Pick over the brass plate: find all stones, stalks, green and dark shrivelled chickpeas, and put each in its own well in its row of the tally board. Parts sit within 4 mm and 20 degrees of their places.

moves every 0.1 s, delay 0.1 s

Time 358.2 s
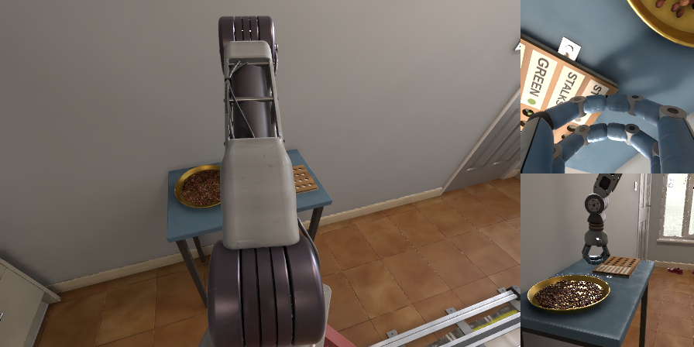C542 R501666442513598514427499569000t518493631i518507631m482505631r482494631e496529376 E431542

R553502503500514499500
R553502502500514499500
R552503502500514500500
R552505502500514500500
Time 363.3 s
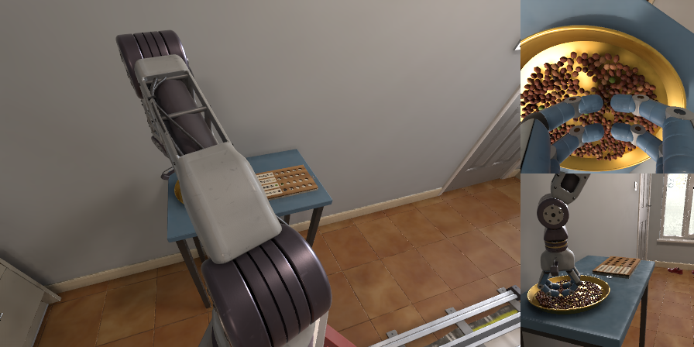C542 R432669423515598513431501572008t518488631i518512630m482512631r482488631e451533364 E431542

R498501500
hold
hold
R500505500
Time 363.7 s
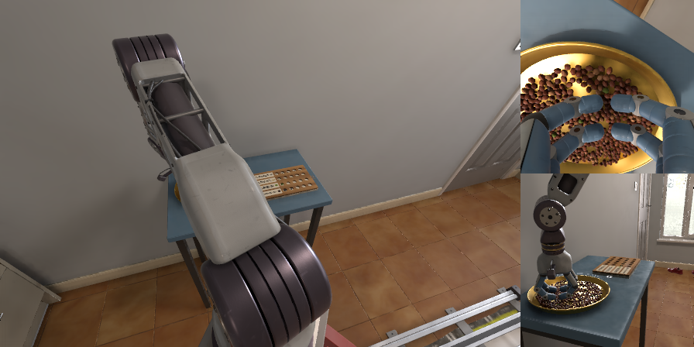C542 R428670422514598513430500572008t518488631i518512630m482512631r482488631e449534364 E431542

R501510500
R501511500
R500509500
R500507500
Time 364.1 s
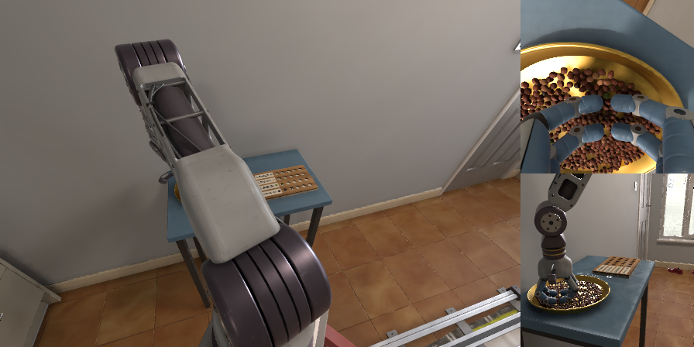C542 R428674422514598513430500572008t518488631i518512630m482512631r482488631e449537365 E431542

R500506500
R500504500
R500503500
Ri500500501
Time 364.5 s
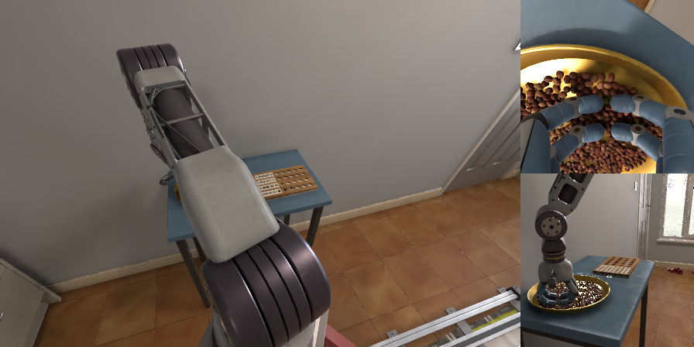C542 R428676422514598513430500572007t518489630i518511630m482512631r482488631e449539365 E431542

hold
R500502500
hold
hold
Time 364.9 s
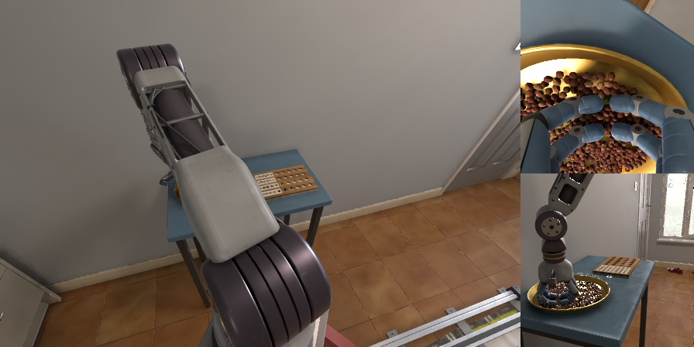C542 R428676422513598513430500572006t518489630i518511630m482512631r482488631e449539365 E431542

hold
Ri500501502
Rm500499500r500501500
Rt500503501i500497501m500495500r500504500
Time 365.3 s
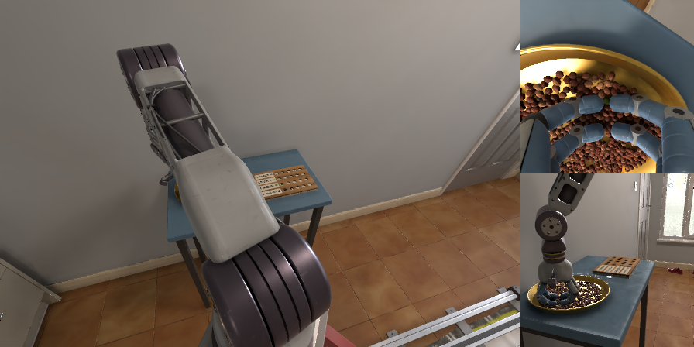C542 R428676422513598513430500572006t518489630i518511630m482512631r482488631e449539365 E431542

Rt500504501i500495501r500505500
Rt500499501i500498501m500495500r500505500
Rt500498500i500501500m500494500r500505500
Rm500494500r500505500
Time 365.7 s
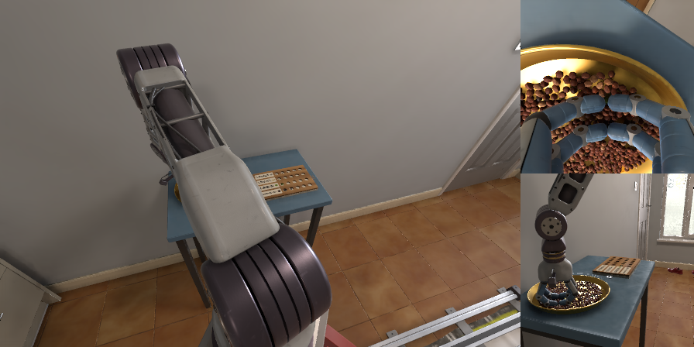C542 R428676422513598513430500572003t518490631i518509631m482507631r482493631e449539365 E431542

Rm500494499r500506499
Rr500507499
Rt500502500i500497499m500495496r500505496
Rt500503499i500495498m500492494r500507494
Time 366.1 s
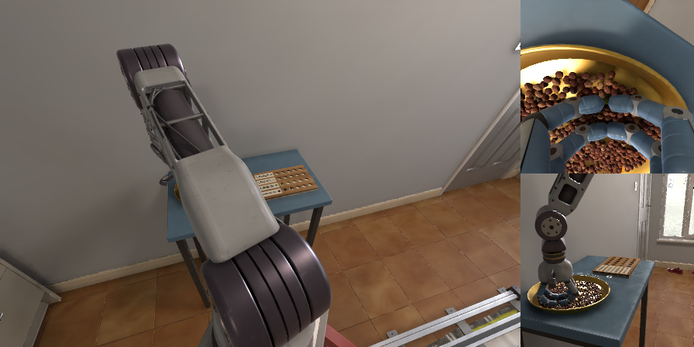C542 R428676422513598513430500572004t518489630i518510630m482506633r482494633e449539365 E431542

hold
Rt500503499i500495498
Rr500507496
hold
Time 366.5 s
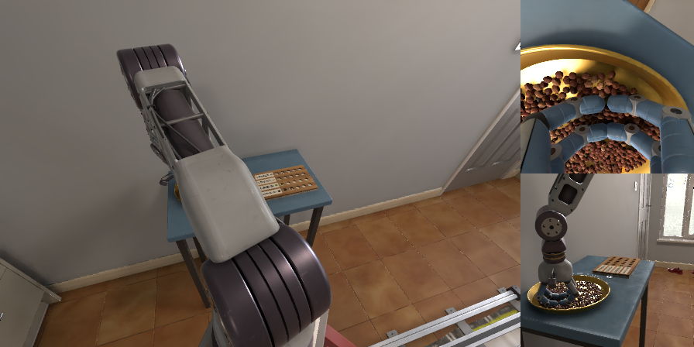C542 R428676422513598513430500572002t518490629i518508629m482505631r482494631e449539365 E431542

hold
R501498500
R501495499
R500492500
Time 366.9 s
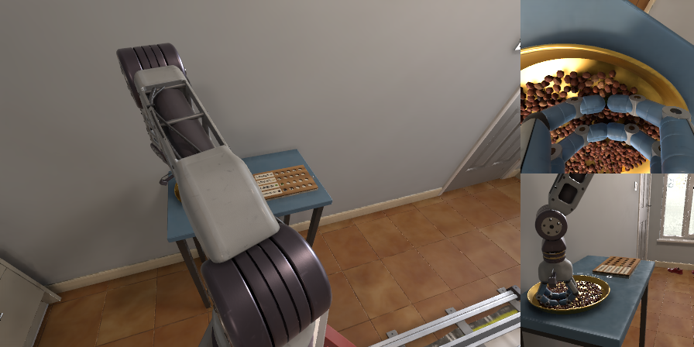C542 R428676422514598513430500572002t518490630i518508630m482505631r482494631e449538365 E431542

R500489500
R500488500
R500488500
R499493500
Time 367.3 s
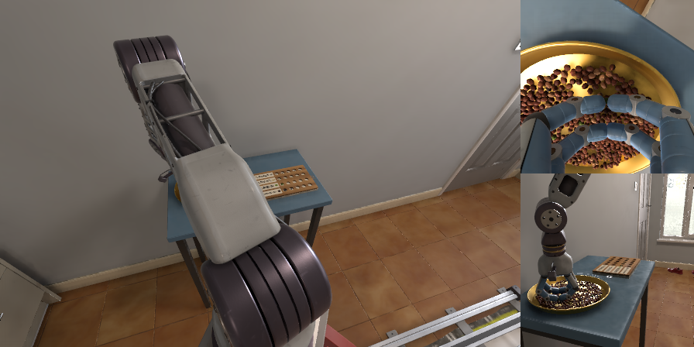C542 R428671422514598513430500572002t518491630i518509630m482505631r482494631e449535364 E431542

hold
R500500500
hold
R501500500
R508498501
R516495502
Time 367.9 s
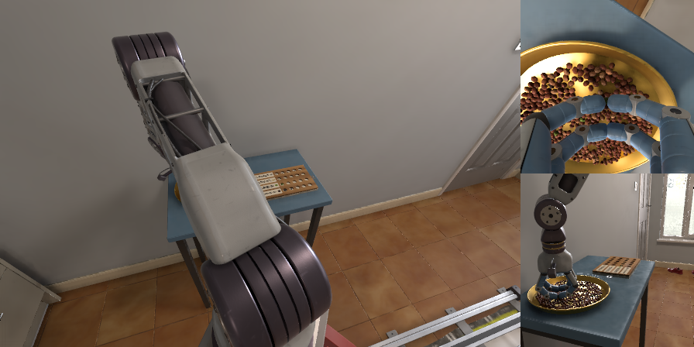C542 R428670422514598513430500572002t518491630i518509630m482505631r482494631e450534364 E431542

R527494503
R536495503
R545496504
R549496505
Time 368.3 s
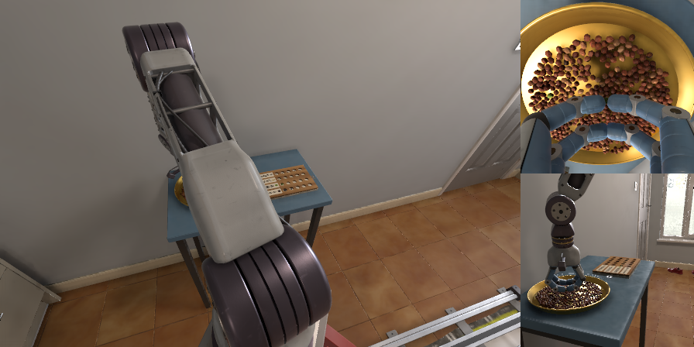C542 R439668423514598513430500572002t518491630i518509630m482505631r482494631e456529365 E431542

R550497505
R550497504
R551498505
R551499505
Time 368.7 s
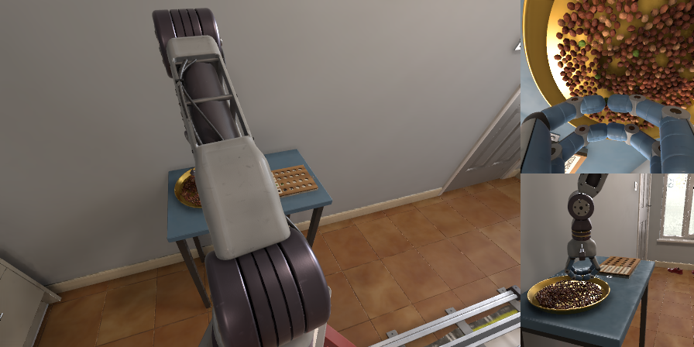C542 R458666425513598513430500572002t518491630i518509630m482505631r482494631e469524368 E431542

R550500504
R550499505
R551500505
R551501505
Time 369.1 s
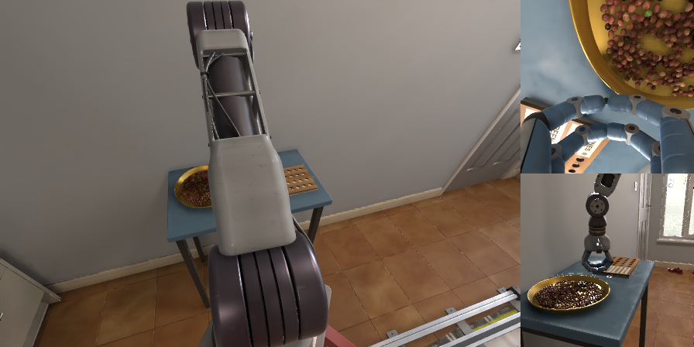C542 R483666427513598513430500572002t518491630i518509630m482505631r482494631e484522371 E431542

R550502504
R550503504
R550503505
R550504505
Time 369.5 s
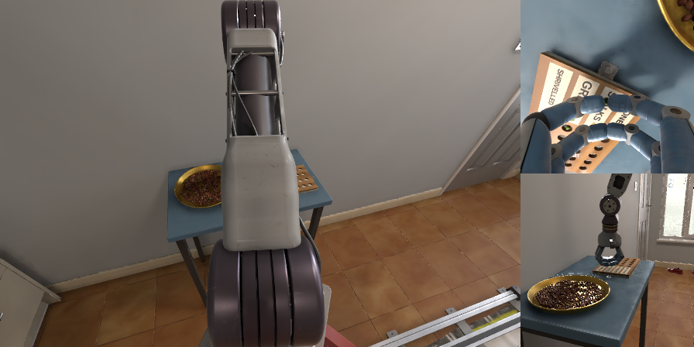C542 R506667429513598513430500572002t518491630i518509630m482505631r482494631e498523373 E431542

R549505505
R546507504
R538509503
R528509503
